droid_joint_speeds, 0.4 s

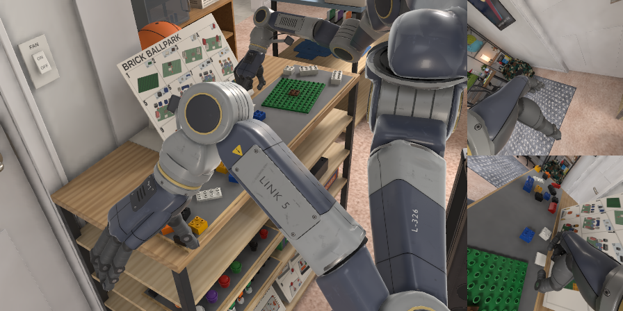R joints 59 55 -45 41 72 -92 -97, 488 -453 50, -1 0 -100, 40 92 -1, 30, tips 16 16 107, 16 78 108, 6 44 74, -10 40 66, -21 39 59. L joints 85 71 -61 119 53 -102 49, 402 410 296, 0 0 -100, -82 -57 0, 96, tips 15 12 123, 21 -106 124, 4 -106 125, -13 -107 122, -28 -104 102. Torso joints 688. Base. Camera 144 747 755, 27 -75 -60, -96 -28 -9

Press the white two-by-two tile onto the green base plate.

[-0.29, 0.18, -0.01, -0.48, 0.05, -0.05, -0.44, 0.69, 0.000, 0.000, 0.000, 0.000, 0.000, 0.000, 0.000, 0.000, 0.000, 0.000, 0.000, 0.000, 0.000, 0.000, 0.000, 0.00, 0.00, 0.00, 0.01, 0.00, 0.00, 0.00, 0.00, 0.000, 0.000, 0.000, 0.000, 0.000, 0.000, 0.000, 0.000, 0.000, 0.000, 0.000, 0.000, 0.000, 0.000, 0.000, 0.000, 0.000, 0.000, 0.000]
